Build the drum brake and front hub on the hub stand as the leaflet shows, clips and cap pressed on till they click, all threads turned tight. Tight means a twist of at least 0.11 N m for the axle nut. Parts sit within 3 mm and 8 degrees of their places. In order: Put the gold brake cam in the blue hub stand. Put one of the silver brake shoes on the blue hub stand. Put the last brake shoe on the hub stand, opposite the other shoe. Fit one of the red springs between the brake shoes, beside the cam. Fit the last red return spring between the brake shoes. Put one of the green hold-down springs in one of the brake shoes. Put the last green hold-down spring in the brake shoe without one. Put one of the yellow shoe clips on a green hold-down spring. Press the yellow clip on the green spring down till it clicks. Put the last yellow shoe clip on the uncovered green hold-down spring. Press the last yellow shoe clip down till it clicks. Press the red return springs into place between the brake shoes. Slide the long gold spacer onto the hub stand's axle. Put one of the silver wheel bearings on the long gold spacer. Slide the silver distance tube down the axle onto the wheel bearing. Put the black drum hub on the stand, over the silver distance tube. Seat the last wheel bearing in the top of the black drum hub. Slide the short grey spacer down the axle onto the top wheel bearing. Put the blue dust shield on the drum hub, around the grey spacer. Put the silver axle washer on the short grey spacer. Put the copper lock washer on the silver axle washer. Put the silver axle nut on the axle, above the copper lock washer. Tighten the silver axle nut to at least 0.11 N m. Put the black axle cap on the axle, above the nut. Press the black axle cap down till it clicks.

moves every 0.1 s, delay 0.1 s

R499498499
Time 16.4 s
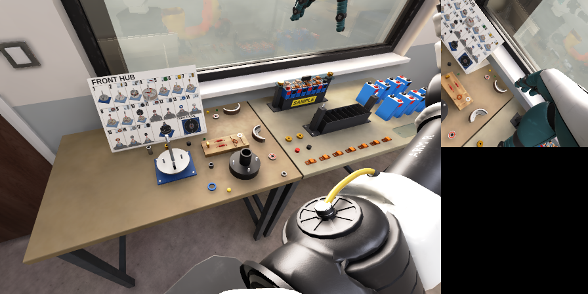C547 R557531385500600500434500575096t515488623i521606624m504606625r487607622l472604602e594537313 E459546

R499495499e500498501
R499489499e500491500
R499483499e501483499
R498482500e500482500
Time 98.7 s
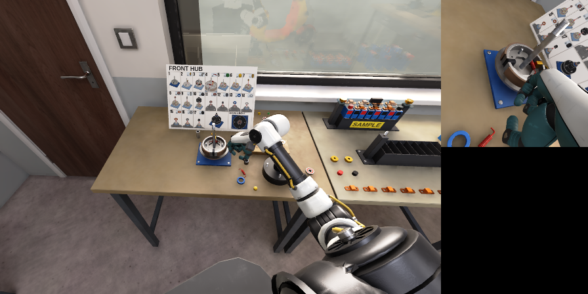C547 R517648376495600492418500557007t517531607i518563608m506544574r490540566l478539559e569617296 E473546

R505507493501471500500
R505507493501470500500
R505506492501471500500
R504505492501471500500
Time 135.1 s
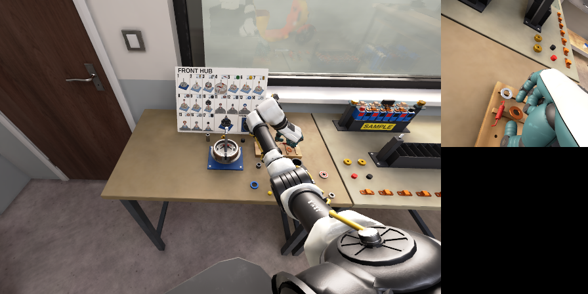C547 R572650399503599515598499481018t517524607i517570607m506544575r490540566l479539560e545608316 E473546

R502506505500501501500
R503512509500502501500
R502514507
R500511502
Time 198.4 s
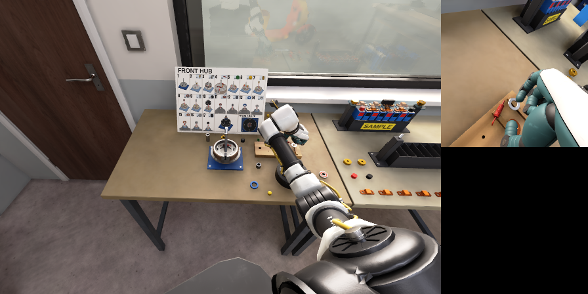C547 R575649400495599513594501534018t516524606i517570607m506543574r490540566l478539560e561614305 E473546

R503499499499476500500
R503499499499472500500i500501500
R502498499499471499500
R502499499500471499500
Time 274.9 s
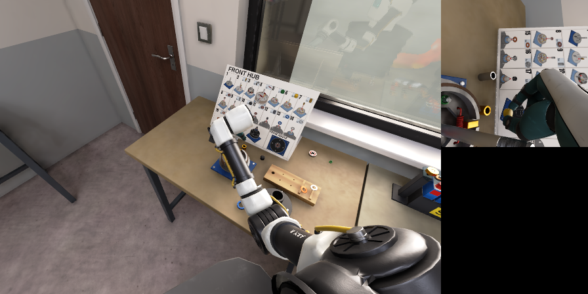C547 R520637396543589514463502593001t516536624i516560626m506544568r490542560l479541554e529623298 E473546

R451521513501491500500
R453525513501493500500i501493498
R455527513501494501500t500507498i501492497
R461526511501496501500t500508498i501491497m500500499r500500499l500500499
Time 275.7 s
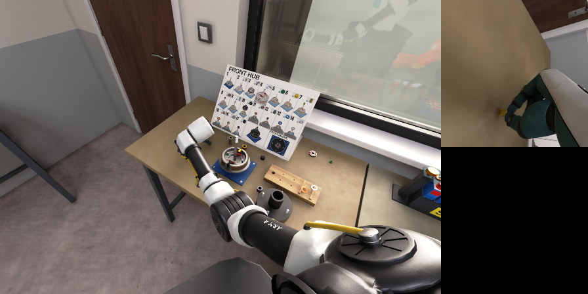C547 R486656406540589522447503585000t516541623i517554624m507544567r490542559l479541554e508614302 E473546

Rt499501501i500498501m500499508r500498507l500498506
Rt500499501i500500501m500500505r500499504l500499503
R500494499t500483501i499515500m500500503
R501487499500501501500m500500503r500500502l500500502
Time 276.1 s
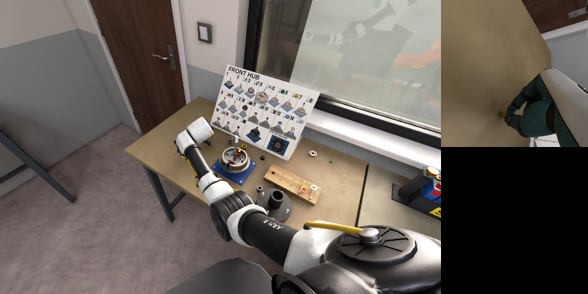C547 R486656407540589522447502585000t515540624i516554626m507543572r490540564l478539557e507614302 E473546

R503484499498502505500i499513500m500500502l500500502
R506485500495504510500i499505500m500500502
R508487501493505513500r500500501l501500501
R509487501492505515500
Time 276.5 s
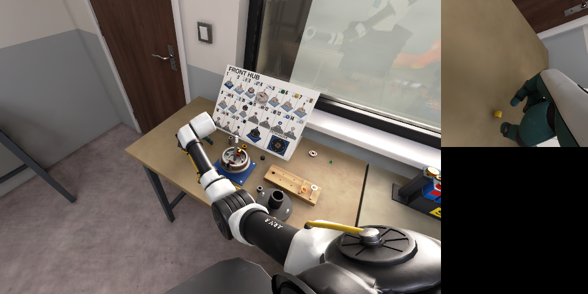C547 R487651407534592518450501587016t515525625i515569625m507543574r490540565l478539559e509614303 E473546

R509488500493505515500
R509488499493505515500
R508489499494505514500
R508489499495505513500
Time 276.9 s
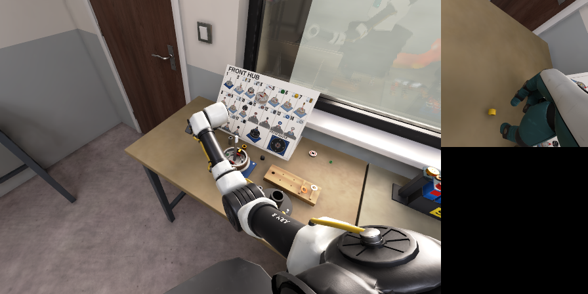C547 R490647407514599506456500590017t515524625i515569625m507543574r490540566l479539560e516613307 E473546

R505492499496503510500
R502495499
hold
hold
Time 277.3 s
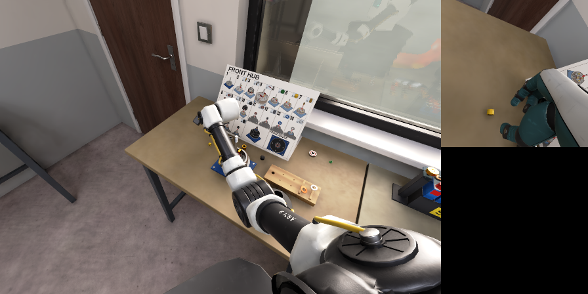C547 R492644407500600500460500592017t515524625i515569625m507543574r490540566l479539560e521613309 E473546

hold
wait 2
R500500499
hold
R500499499
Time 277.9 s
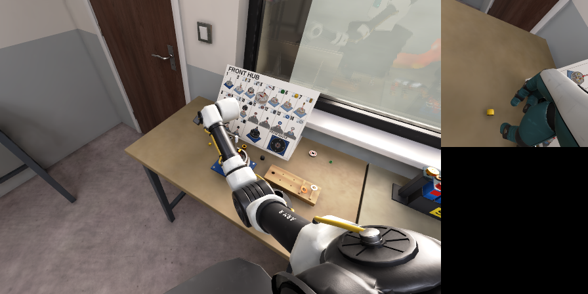C547 R492645407500600500460500592017t515524625i515569625m507543574r490540566l479539560e521613309 E473546

hold
hold
R506493495501506498500t500502500i500499500
R513488491501511496500t500509498i501492498m500500499r500500499l500500499
R518483488502515493500t500503500i500497500m499500500r499500500l500499500
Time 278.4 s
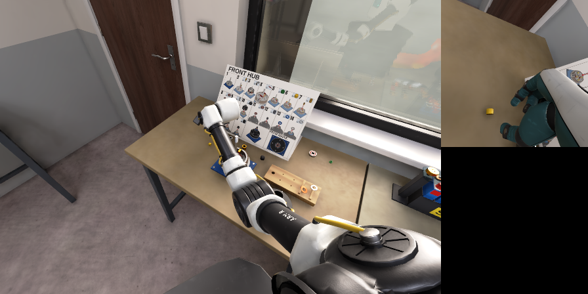C547 R493644406501600501463500593017t516524625i515569625m507543574r490540566l479539560e521614309 E473546

R521482487502518492500t500509498i501492498m500500499r500500499l500500499
R518486488501516493500t499498501i499503501m500500501r500500501l500500501
R514491491501512494500t500507498i500494498m500500499r500500499l500500499
R507496495500507496500t500496501i499503501m500500501r500500501l500500501
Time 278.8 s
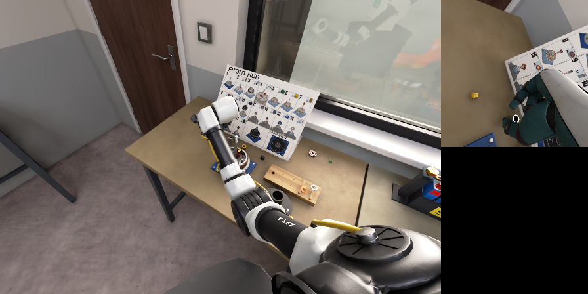C547 R501638402511599502485500599006t515532623i516563624m506543573r490540566l479539559e520617305 E473546

R502498497
hold
hold
B502501502
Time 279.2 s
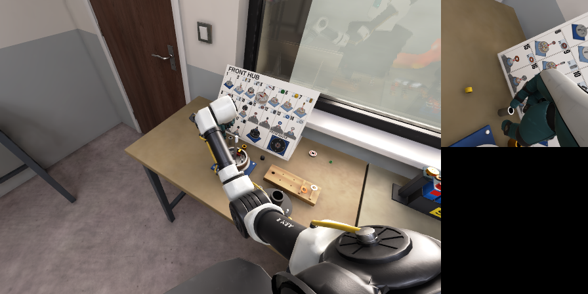C547 R503638401514599501491500600011t515528624i515565625m507543574r490540566l479539560e519617304 E473546

R500498499 B509504507
B519508515
B529513522
B536516527
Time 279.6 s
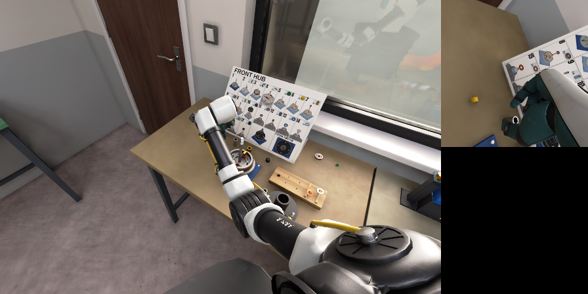C547 R502637401514599501491500600011t515528624i515565625m507543574r490540566l479539560e519617305 E473546

B540518530
B540518531
B539518530
B534515526
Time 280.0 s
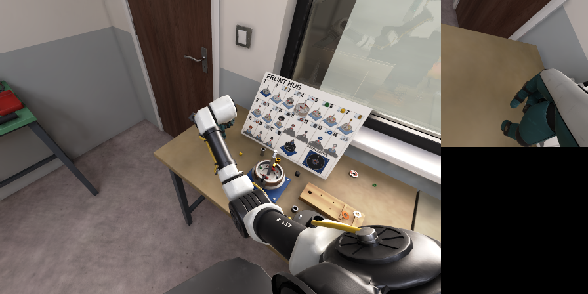C547 R503638400514599501491501600011t515528624i515565625m507543574r490540566l479539560e522617302 E473546

B526512520
B516507513
B507503506
hold
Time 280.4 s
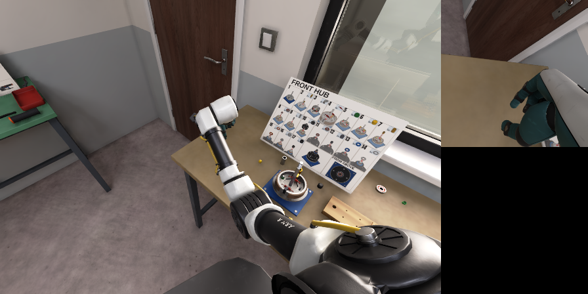C547 R505638400514599501491501600011t515528624i515565625m507543574r490540566l479539560e522617303 E473546

hold
hold
hold
hold
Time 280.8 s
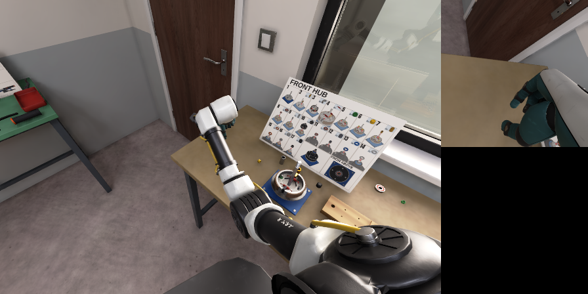C547 R503637401514599501491500600011t515528624i515565625m507543574r490540566l479539560e519617305 E473546

hold
hold
hold
hold
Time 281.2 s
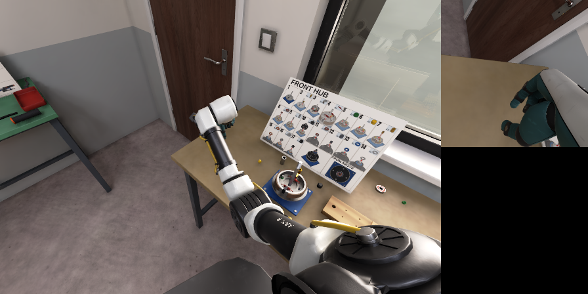C547 R503637401514599501491501600011t515528624i515565625m507543574r490540566l479539560e520617304 E473546

R501498498500501499500
R508500494500507497500
R517501489500514494500
R525505484499520491500
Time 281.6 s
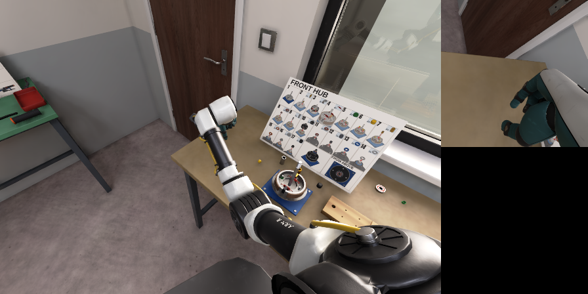C547 R506638399517599500498501600011t515528624i515565625m507543574r490540566l479539560e519617304 E473546

R528507483499523490500
R530512483498524489500
R530514483497524489500
R531515483496525490500
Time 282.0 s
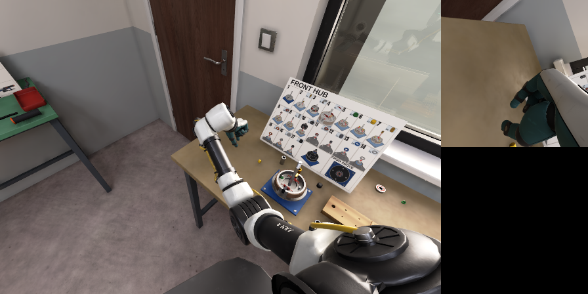C547 R519642393529595490531501595011t515528624i515565625m507543574r490540566l479539560e519619301 E473546

R531516483495525490500
R531516484494524490500
R531515484493524491500
R527512486494521493500
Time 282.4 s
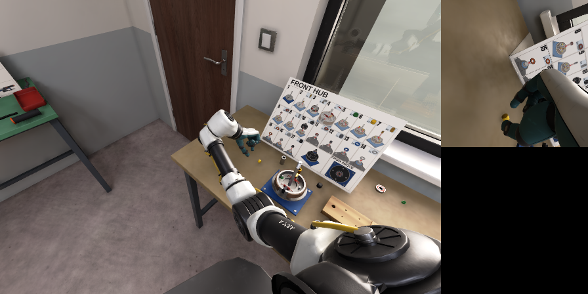C547 R532649385535589471562501578011t515528624i515565625m507543574r490540566l479539560e521618303 E473546

R521509489495516495500
R511504493497509497500
hold
hold
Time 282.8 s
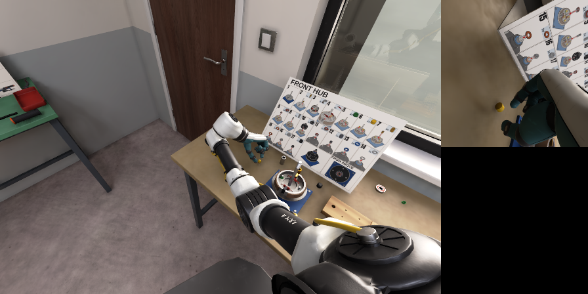C547 R539653381533585459577501564011t515528624i515565625m507543574r490540566l479539560e523616307 E473546

hold
R500498499
hold
R499498500500501500500
R498499501500503500500
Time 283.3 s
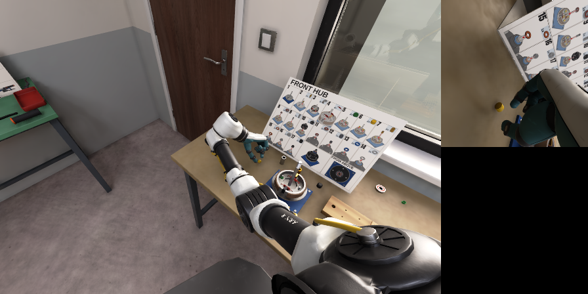C547 R539653381533585459577501564011t515528624i515565625m507543574r490540566l479539560e523616307 E473546

R497499501500504500500
hold
hold
hold
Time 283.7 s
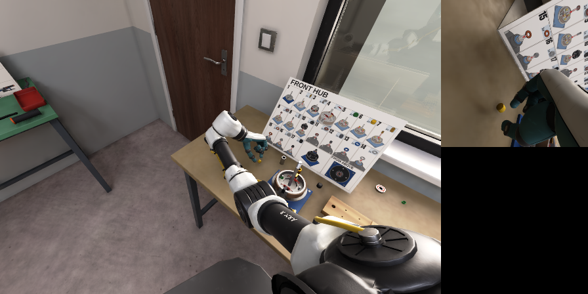C547 R539653382532585457579501561011t515528624i515565625m507543574r490540566l479539560e522614309 E473546

R504505501
R508511504
R507513504
R503510501
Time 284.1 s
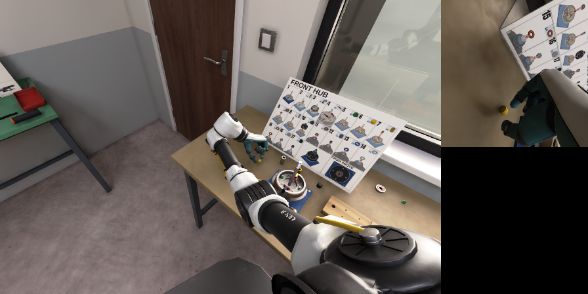C547 R540656383532585457579501561011t515528624i515565625m507543574r490540566l479539560e523613310 E473546

R500506499
hold
hold
Rt500506500i501496500
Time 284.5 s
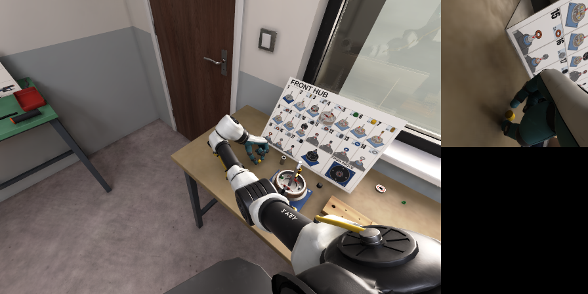C547 R541659384532585457579501561011t515528624i515565625m507543574r490540566l479539560e523613310 E473546

hold
Ri500495500
Rt500505500i500495500
Rt500504500i501495500
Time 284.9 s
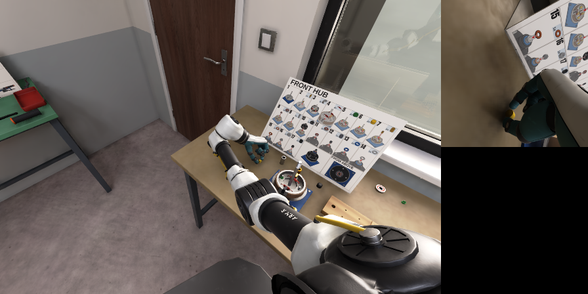C547 R541659384532585458579501561004t515533624i515563625m507543574r490540566l479539560e523613310 E473546

Rt500502500i501494500
Rt500503499i501495499m500500499r500500499l500500499
Ri501495498m500500497r500500497l500500497
Rt500507498i501493498l501500497
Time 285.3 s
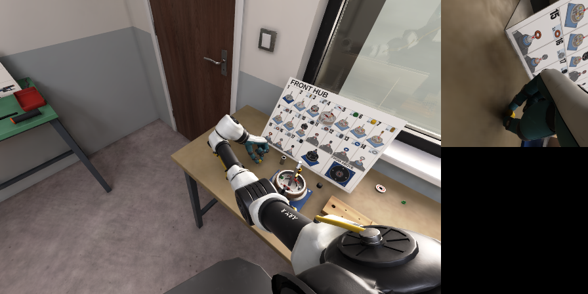C547 R541659384532585458579501561002t515535625i516560626m507543574r490540566l479539560e523613310 E473546

Rm500500497r500500497
Rt501507498m500500497r500501498l500501498
Rr500501498l500501498
hold
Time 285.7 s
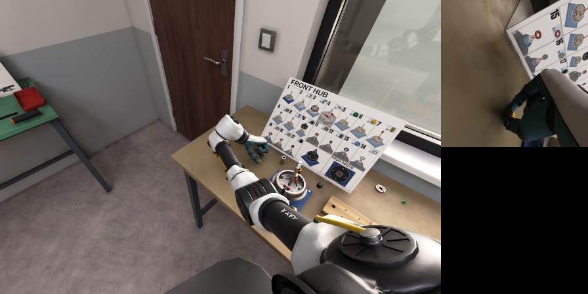C547 R541659384532585458579501561001t515535625i516560626m507544570r490540563l479539557e523613310 E473546

hold
R500493498500500501500
R500487498502500503500
R502487497509500507500
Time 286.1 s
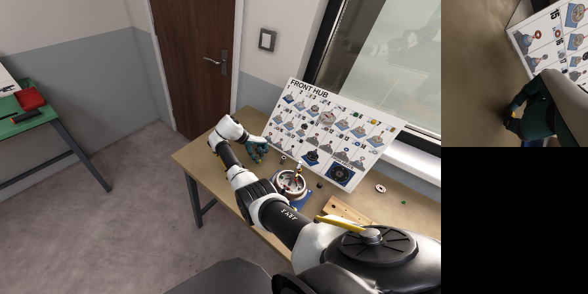C547 R541659383531585457579502561001t515536624i516560626m507544569r490541561l479540555e523613310 E473546

R502491495515500511500
R503495494518500514500
R503495495519500515500
R503497494520501516500
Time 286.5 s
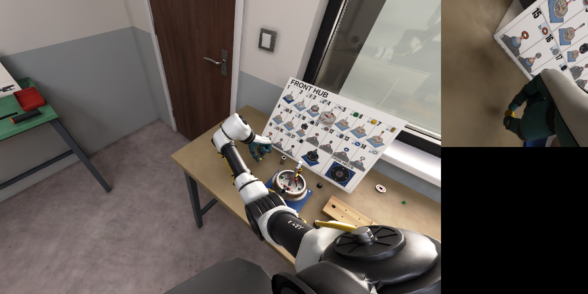C547 R541656383518595474579502562001t515536624i516560626m507544569r490541561l479540555e531620302 E473546

R502497494520501516500
R502497494520500516500
R502497494520500516500
R503498494520500516500
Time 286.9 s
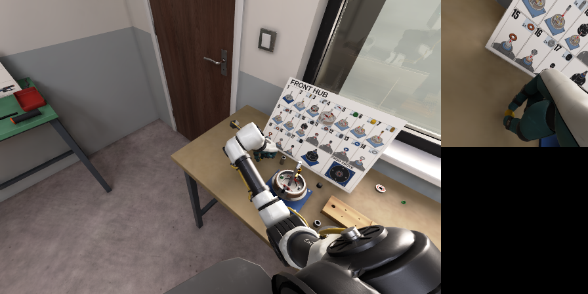C547 R542655382496600503579502562001t515536624i516560626m507544569r490541561l479540555e545627290 E473546

R503499495520500516500
R502499496517500514500
R501500496513500511500
R500499497507500506500
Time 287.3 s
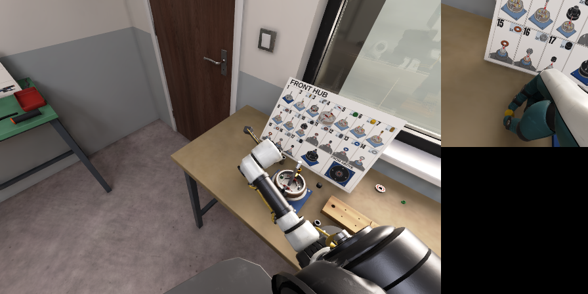C547 R542655382474592530578502562001t515536624i516560626m507544569r490541561l479540555e561629277 E473546

hold
hold
hold
R499499500
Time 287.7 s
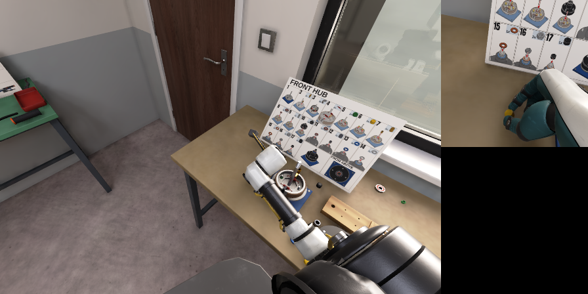C547 R542655381469588535578502562001t515536624i516560626m507544569r490541561l479540555e565628274 E473546

hold
R499502500
R499506499
R499508499
R499507499
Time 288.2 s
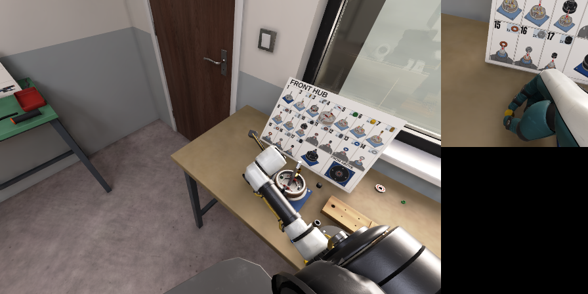C547 R542656381469588535578502562001t515536624i516560626m507544569r490541561l479540555e564628274 E473546

Rt502505499i501493498m500500499r500500499
Rt501504499i501495498
Rt500502500i500498500m499500500
Rt499500500i500502500m500500501r500500501
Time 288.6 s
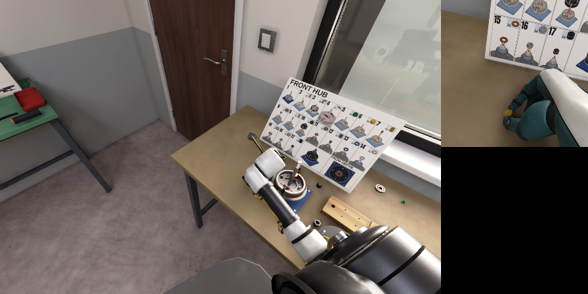C547 R542658381469588535578502562001t516535625i516559626m507544568r490541561l479540555e564629273 E473546

Rt499497500i499503500
Rt500495499i500505499
Rt500493499i499507499m500500502r500500502l500500502
R499499500t500495500i500504500l500499502
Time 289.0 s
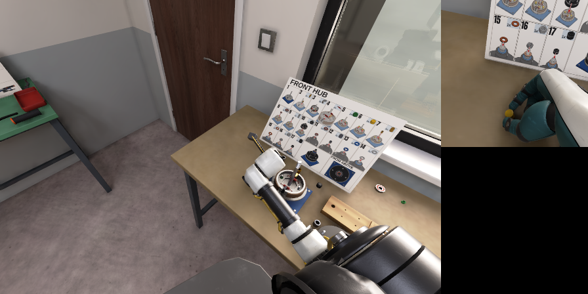C547 R542658381469588535578502562006t515532625i515562626m507544569r490541562l479540555e564629273 E473546

Rm500500502r500500502l500499503
Rm500500502r500500502
Ri500499500m500500502l500500502
Rm499500502r500500502
hold
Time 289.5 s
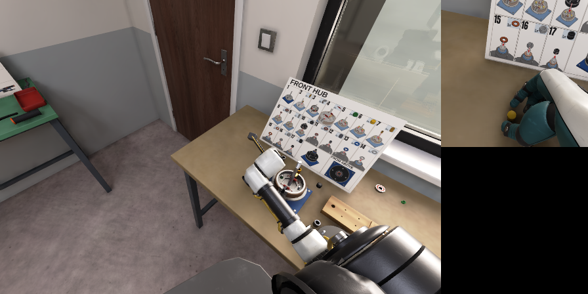C547 R542659381469588535578502562013t515527625i515566626m506543573r491541565l478539559e563629273 E473546

Rm500500501
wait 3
R499498500
hold
R499499500
hold
hold
R499493500
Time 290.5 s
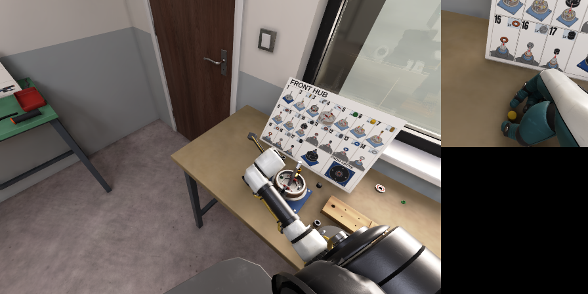C547 R542659382469588535578502562012t515527625i515566626m506543574r491541566l478539559e563629273 E473546

R499488499
R499485499
R499487499
R499491500
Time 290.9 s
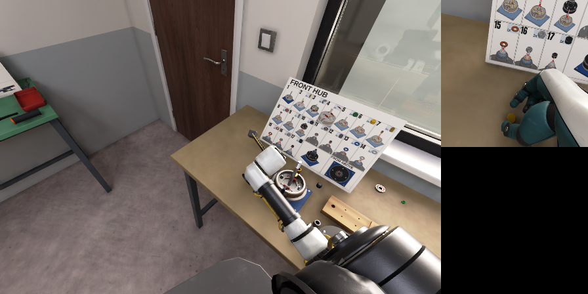C547 R542655381469588535578502562012t515527625i515566626m507543574r491541566l478539559e564628274 E473546

hold
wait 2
Rt500499500i499502500
Rt500491502i499511502
Rt500477502i499525501
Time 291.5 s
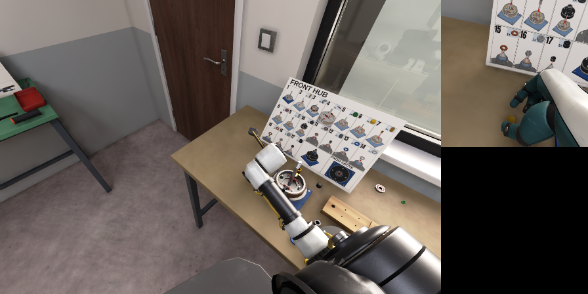C547 R541653382469588535578502562014t515527625i515567626m507543574r491541566l478539559e565628275 E473546

Rt500468499i500532498
Rt500470496i501526496
Ri501515497
hold
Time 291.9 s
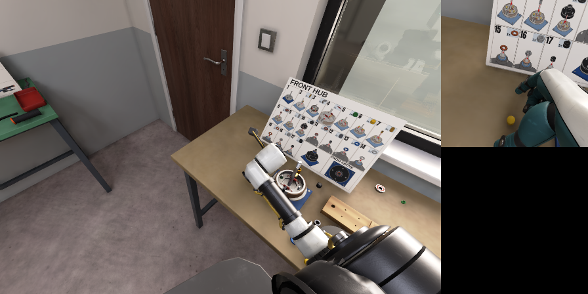C547 R542653382469588535578502562060t515496625i515599625m506544574r491541566l478539559e565628275 E473546

hold
hold
hold
R501489502501498499500t500513502i500494502
R502478504500497499500t501517500i500489502
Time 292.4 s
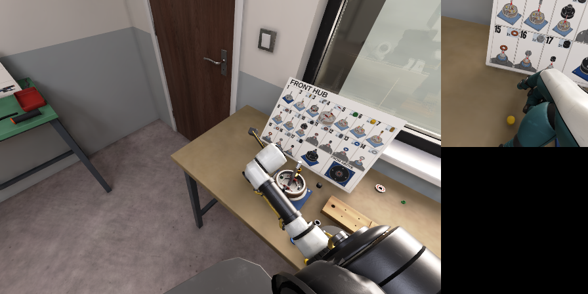C547 R542653382469588535578502563071t515488623i515605624m506544574r491541566l478539559e565628275 E473546

R504466507500496499500t500516496i500488501
R505459508500496499500t500512490i500489497
R506454509500495499500t501512484i500491491
R506453509499494499500t501511487i500488482
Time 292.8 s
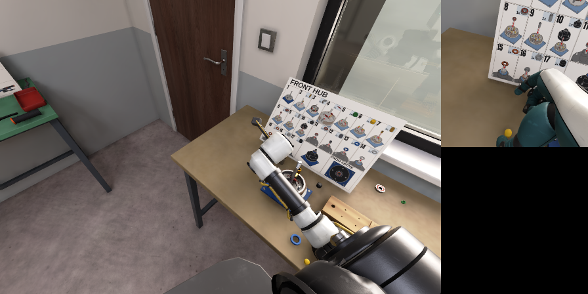C547 R543641384469589534575501566045t515507619i515591625m506544574r491541566l478539559e571623280 E473546

R506454510499494499500t501513492i501489485
R506458510499494499500t501510497i502490491
R506467510499494499500t501510499i501490498
R505477509500495499500t500503500i500496500
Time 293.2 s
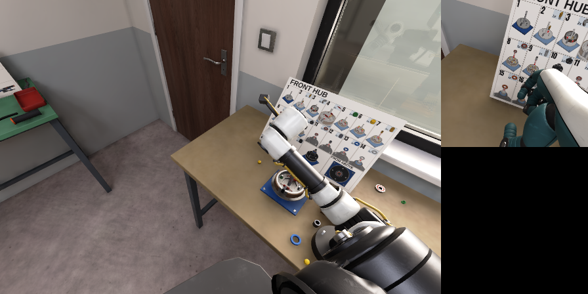C547 R546623388467589530569501572022t517523607i516576608m506544574r491541566l478539559e583611291 E473546

R503488506t499499499i500497499m500500499r500500499l501500499
Rt500496500i501496500m500500501r499500500l501500500
Rt501500500
R498498499t501503501i501496501m500500501l500500501
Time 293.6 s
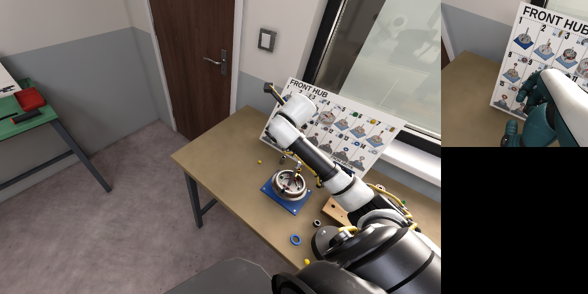C547 R548617391467590529566500575017t517524606i517568607m506543574r490540566l479539559e587605294 E473546

hold
Rt500502500i500499500 B501500495
Rt500506497i500494497m500500498r500500498l500500499 B502501485
Rt500501500i500499500m500500499r501500500l501500500 B503502473
